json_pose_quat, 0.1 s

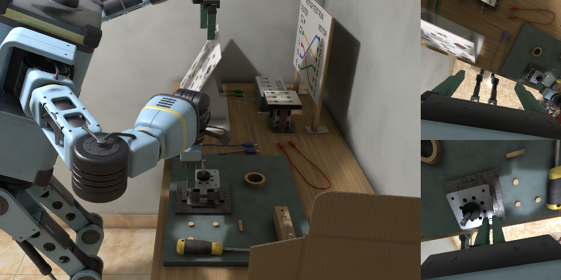R 381 -315 96, 1 1 -100, -16 -99 -2, 8. L 482 46 376, 0 0 -100, 0 -100 0, 110. Base. Camera 233 -1248 734, 18 86 -48, 98 -19 3
{"right": {"position": [0.381, -0.315, 0.096], "rotation": [0.007, -0.997, 0.081, -0.005], "gripper": 0.008}, "left": {"position": [0.482, 0.046, 0.376], "rotation": [0.001, 1.000, 0.000, 0.001], "gripper": 0.110}, "base": [0.000, 0.000, 0.000]}

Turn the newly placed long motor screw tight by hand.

{"right": {"position": [0.381, -0.317, 0.097], "rotation": [0.007, -0.991, 0.133, -0.005], "gripper": 0.000}, "left": {"position": [0.482, 0.046, 0.375]}}
